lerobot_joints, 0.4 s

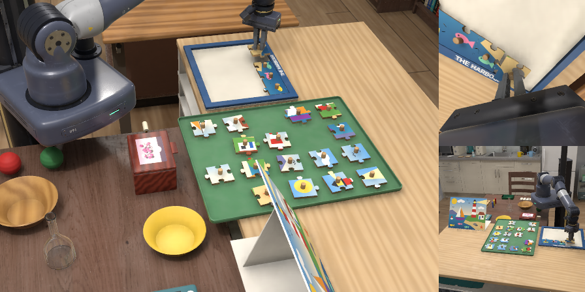R joints -85 83 21 0 75 -28, 116 677 56, 0 0 -100, -92 -39 0, 11. Torso joints 584. Base. Camera 1191 -486 1011, -55 51 -66, 66 75 3
{"j1.pos": -85.2, "j2.pos": 82.9, "j3.pos": 21.5, "j4.pos": 0.1, "j5.pos": 75.2, "j6.pos": -27.6, "grip.pos": 10, "t1.pos": 583.8, "forward.pos": 0.0, "left.pos": 0.0, "turn_left.pos": 0.0}

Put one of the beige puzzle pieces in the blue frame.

{"j1.pos": -85.0, "j2.pos": 82.8, "j3.pos": 21.6, "j4.pos": 0.1, "j5.pos": 75.2, "j6.pos": -27.8, "grip.pos": 0, "t1.pos": 583.8, "forward.pos": 0.0, "left.pos": 0.0, "turn_left.pos": 0.0}
